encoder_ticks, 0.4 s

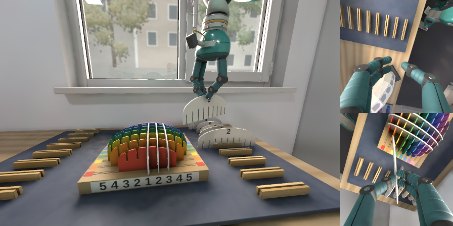R joints 121 42 -74 83 99 -91 19, 540 -11 203, 4 6 -100, 65 76 7, 0, tips 0 -8 145, 12 8 146, -12 7 147. L joints 126 143 -80 130 -68 104 -138, 244 477 258, 5 2 -100, -90 -44 -6, 20, tips 0 19 145, 12 -18 147, -12 -18 147. Torso joints 398. Base. Head 12 12. Camera 189 19 219, 96 20 -21, 21 -98 0
3420,2522,1205,2991,3179,1012,2263,0,0,-8,145,12,8,146,-12,7,147,3479,3680,1143,3527,1269,3227,479,20,0,19,145,12,-18,147,-12,-18,147,398,0,0,2048,2183,2183

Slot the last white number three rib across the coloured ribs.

3433,2442,1213,2955,3180,1014,2104,0,0,-1,142,12,1,144,-12,1,144,3479,3681,1143,3527,1269,3227,479,20,0,19,145,12,-18,147,-12,-18,147,399,0,0,2048,2183,2183
